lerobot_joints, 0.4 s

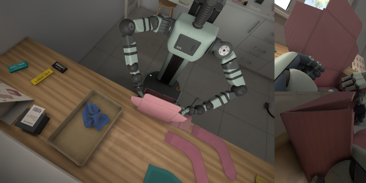R joints 111 30 31 103 -6 5 -124, 543 -102 761, 57 -2 -82, 1 100 -2, 4, tips 9 29 103, 17 45 103, 4 47 103, -10 48 102. L joints 38 58 105 101 -19 -23 -46, 480 101 822, -3 -99 -11, -97 5 -25, 40, tips 17 -15 104, 18 -67 105, 4 -67 105, -8 -68 102. Torso joints 624. Base. Camera 915 -48 1664, -44 -11 -89, -45 88 11
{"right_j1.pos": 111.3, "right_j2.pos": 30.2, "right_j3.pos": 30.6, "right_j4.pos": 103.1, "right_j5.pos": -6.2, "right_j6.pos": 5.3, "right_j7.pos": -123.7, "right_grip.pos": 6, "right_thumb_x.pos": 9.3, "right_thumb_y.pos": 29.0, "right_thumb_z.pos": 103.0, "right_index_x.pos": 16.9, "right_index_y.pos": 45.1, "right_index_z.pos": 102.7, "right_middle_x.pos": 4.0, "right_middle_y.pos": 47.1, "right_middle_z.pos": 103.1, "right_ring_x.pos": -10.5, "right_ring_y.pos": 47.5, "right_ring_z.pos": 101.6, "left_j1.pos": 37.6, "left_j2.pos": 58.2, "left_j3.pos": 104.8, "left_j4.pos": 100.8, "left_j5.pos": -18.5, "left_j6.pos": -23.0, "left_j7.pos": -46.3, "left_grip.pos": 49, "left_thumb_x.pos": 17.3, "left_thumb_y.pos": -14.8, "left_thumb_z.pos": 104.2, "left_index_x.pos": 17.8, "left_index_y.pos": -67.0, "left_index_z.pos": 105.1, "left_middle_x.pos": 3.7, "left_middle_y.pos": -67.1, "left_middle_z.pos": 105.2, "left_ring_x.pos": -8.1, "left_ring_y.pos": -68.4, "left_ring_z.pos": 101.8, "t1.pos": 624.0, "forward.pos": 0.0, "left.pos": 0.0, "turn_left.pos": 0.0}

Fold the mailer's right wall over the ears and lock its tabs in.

{"right_j1.pos": 111.1, "right_j2.pos": 30.2, "right_j3.pos": 30.1, "right_j4.pos": 101.9, "right_j5.pos": -6.6, "right_j6.pos": 3.3, "right_j7.pos": -124.6, "right_grip.pos": 9, "right_thumb_x.pos": 9.9, "right_thumb_y.pos": 27.3, "right_thumb_z.pos": 103.4, "right_index_x.pos": 16.9, "right_index_y.pos": 46.1, "right_index_z.pos": 102.7, "right_middle_x.pos": 4.0, "right_middle_y.pos": 48.0, "right_middle_z.pos": 103.1, "right_ring_x.pos": -10.6, "right_ring_y.pos": 49.5, "right_ring_z.pos": 101.6, "left_j1.pos": 38.4, "left_j2.pos": 59.2, "left_j3.pos": 104.7, "left_j4.pos": 102.5, "left_j5.pos": -17.9, "left_j6.pos": -21.6, "left_j7.pos": -44.9, "left_grip.pos": 53, "left_thumb_x.pos": 12.6, "left_thumb_y.pos": -12.8, "left_thumb_z.pos": 104.0, "left_index_x.pos": 17.8, "left_index_y.pos": -67.2, "left_index_z.pos": 105.1, "left_middle_x.pos": 3.6, "left_middle_y.pos": -66.5, "left_middle_z.pos": 105.4, "left_ring_x.pos": -9.0, "left_ring_y.pos": -68.2, "left_ring_z.pos": 101.8, "t1.pos": 622.8, "forward.pos": 0.0, "left.pos": 0.1, "turn_left.pos": 0.0}
